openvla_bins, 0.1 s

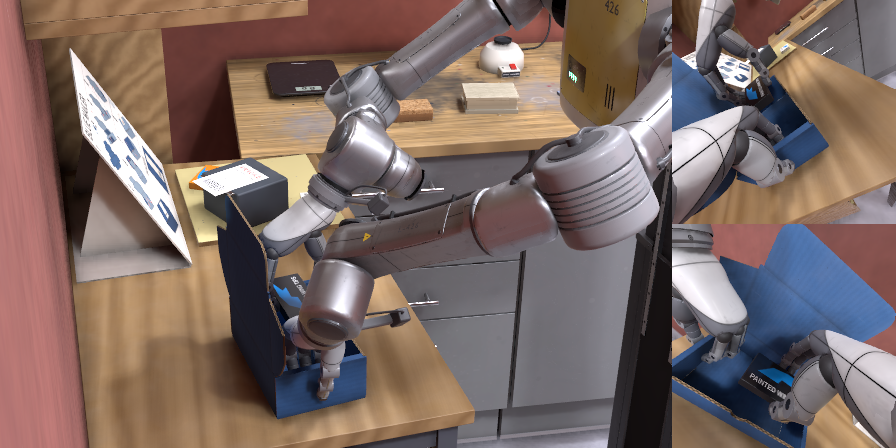R -62 103 1523, 1 88 48, -93 18 -32, 47, tips 13 18 134, 25 81 135, 7 81 135, -12 82 131. L -22 222 1437, 0 88 47, 35 44 -83, 3, tips 17 -42 133, 25 -61 135, 7 -62 134, -11 -62 130. Base. Camera 911, -1 -88 -47

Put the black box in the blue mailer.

128 141 133 128 128 128 78 128 128 128 128 128 128 128 128 128 128 128 128 128 128 128 128 128 128 0 128 128 128 128 128 128 128 128 128 128 128 128 128 128 128
